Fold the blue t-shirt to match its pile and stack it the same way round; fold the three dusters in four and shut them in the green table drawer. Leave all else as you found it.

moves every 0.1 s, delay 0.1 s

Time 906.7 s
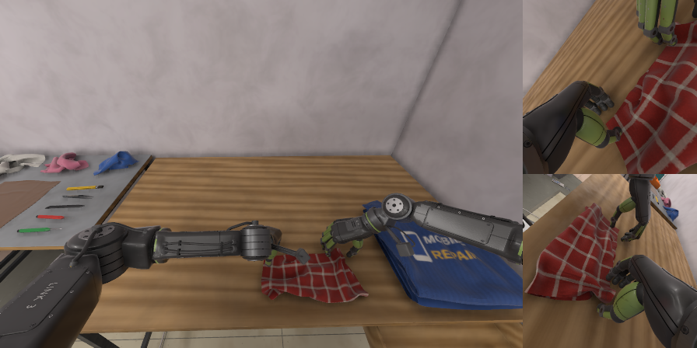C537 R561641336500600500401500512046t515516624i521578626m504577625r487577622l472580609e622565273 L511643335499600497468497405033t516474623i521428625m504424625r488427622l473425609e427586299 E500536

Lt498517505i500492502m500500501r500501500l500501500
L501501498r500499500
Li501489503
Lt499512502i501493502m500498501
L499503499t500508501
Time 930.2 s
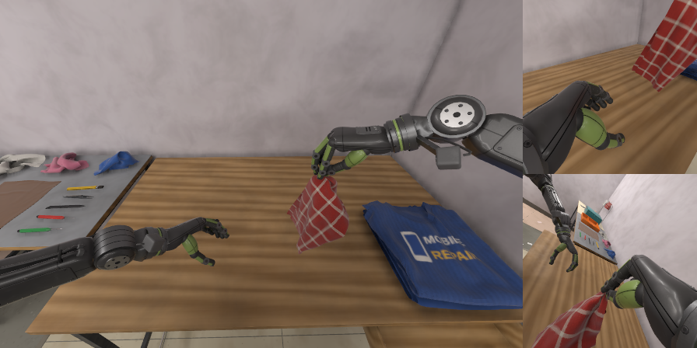C537 R535565337462591513413460529000t509544623i521548625m506557628r488548622l472549609e625546269 L474617325563577493469517407060t515490625i521415626m504416625r487415621l472413609e375571258 E500536

L501500498
L503500498500500500500
hold
hold
hold
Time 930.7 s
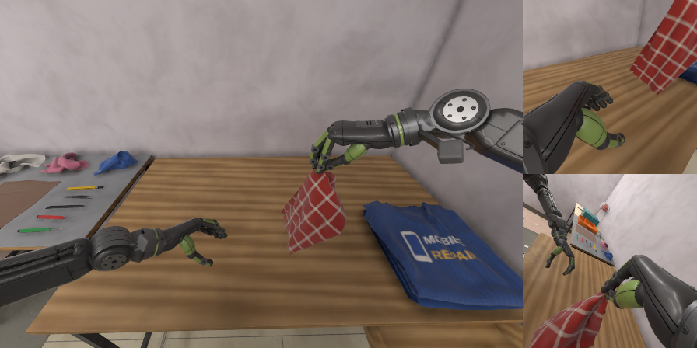C537 R534563337460591513414458529000t509544623i521548625m506557628r488548622l472549609e625546269 L473617325565575492469518407060t515490625i521415626m504416625r487415621l472413609e375571257 E500536

R502500498 L503500497
L504500497
hold
hold
hold
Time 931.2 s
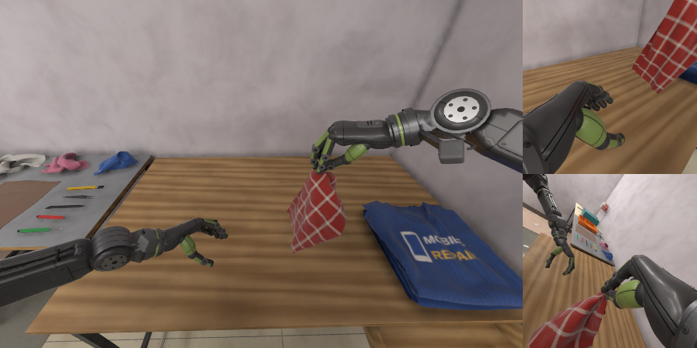C537 R534563337460591513414458529000t509544623i521548625m506557628r488548622l472549609e625546269 L474617325565575492469518407060t515490625i521415626m504416625r487415621l472413609e375571257 E500536

hold
hold
hold
hold
hold
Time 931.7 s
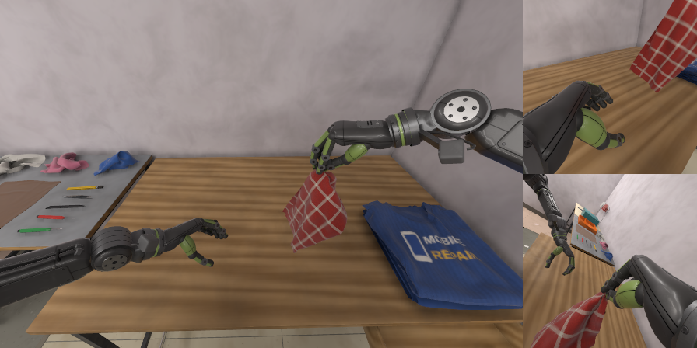C537 R534563337460591513414458529000t509544623i521548625m506557628r488548622l472549609e625546269 L474617325565575492469518407060t515490625i521415626m504416625r487415621l472413609e375571257 E500536

hold
hold
hold
hold
hold
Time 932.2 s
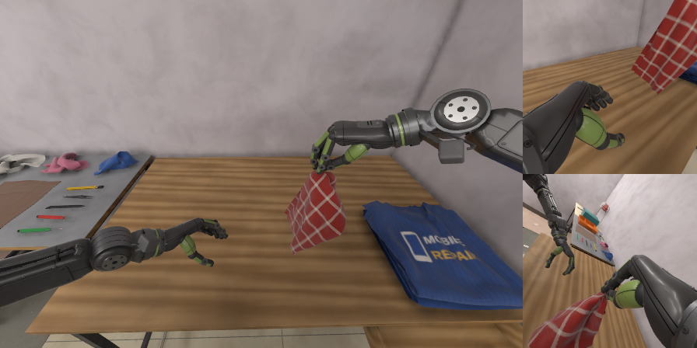C537 R534563337460591513414458529000t509544623i521548625m506557628r488548622l472549609e625546269 L473617325565575492469518407060t515490625i521415626m504416625r487415621l472413609e375571257 E500536

hold
hold
hold
hold
hold
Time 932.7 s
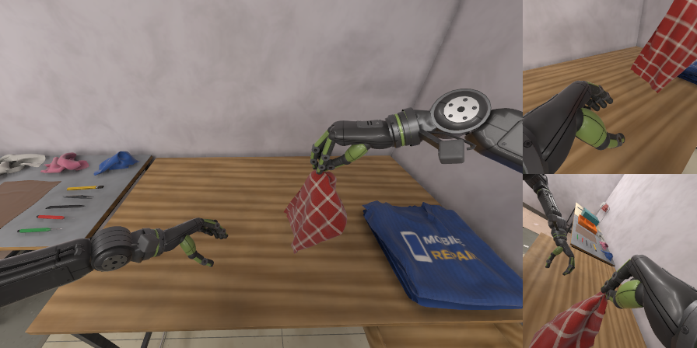C537 R534563337460591513414458529000t509544623i521548625m506557628r488548622l472549609e625546269 L473617325565575492469518407060t515490625i521415626m504416625r487415621l472413609e375571257 E500536

hold
hold
hold
hold
hold
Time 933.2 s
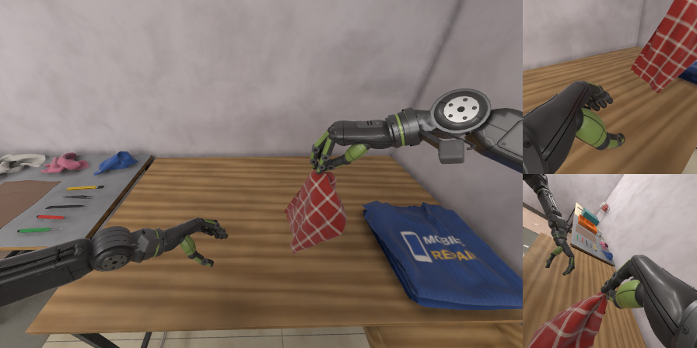C537 R534563337460591513414458529000t509544623i521548625m506557628r488548622l472549609e625546269 L473617325565575492469518407060t515490625i521415626m504416625r487415621l472413609e375571257 E500536

hold
hold
hold
hold
hold
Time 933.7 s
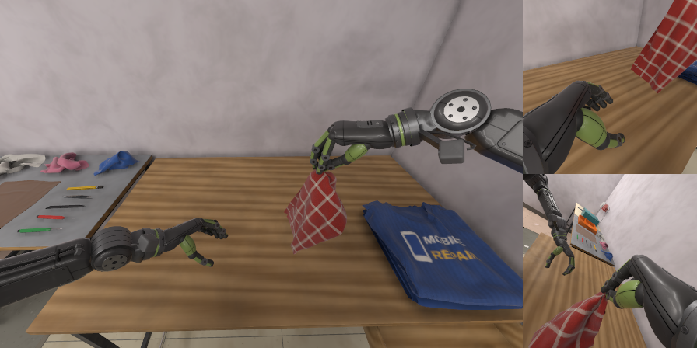C537 R534563337460591513414458529000t509544623i521548625m506557628r488548622l472549609e625546269 L473617325565575492469518407060t515490625i521415626m504416625r487415621l472413609e375571257 E500536

hold
R502500497500498500500 L505500501499502499500t500497500i500504500m500505500r500505500l500505500
R502500496500496500500 L508499504498503499500
R502500495500493501500 L511497508497504498500t500497500i500504500e511498524
R502499493500491501500 L513497511495506498500i500501500m500501500e513500527
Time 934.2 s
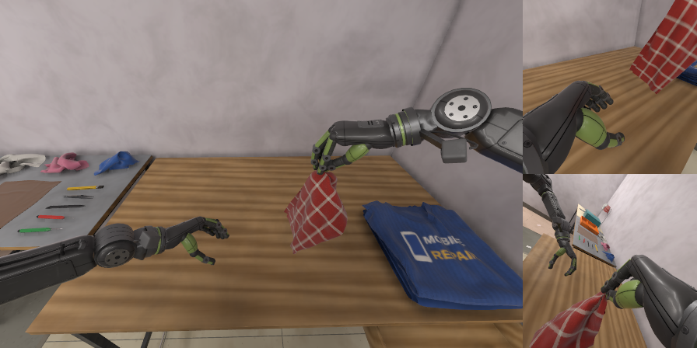C537 R534563337460591512413458526000t509544623i521548625m506557628r488548622l472549609e625546269 L475617326566574490467517407055t515488625i521418626m504419625r487419621l472417609e376571259 E500536

R502499493500490500500 L514496513495507497500t500490499i499505500m500503500
R501498492500490500500e492499512 L515496512495507497500t500497500i500503500m500501500
R502499492500490500500 L514496512495506497500t500501500i500500499m500499500
R502499492500490500500 L514495512495506497500t500504500i500498500
R502499493500490500500 L515496512495507497500m500499500
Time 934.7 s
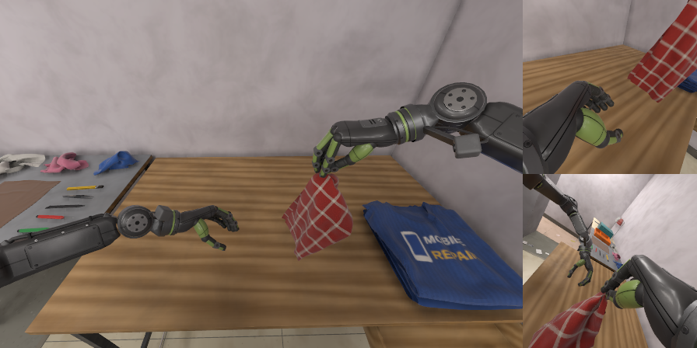C537 R535562333458591505410458510000t509544623i521548625m506557628r488548622l472549609e623547271 L481615333568569475457510410047t515483625i521422625m504421625r487420621l472418609e382573270 E500536

R502499493500490500500 L515497512495507497500
R502499493500490500500 L514496512495506497500
R502498492500489500500 L514496512495506497500
R502498492500489500500 L514496513495506497500
R502499493500490500500e487507518 L514496513495507497500
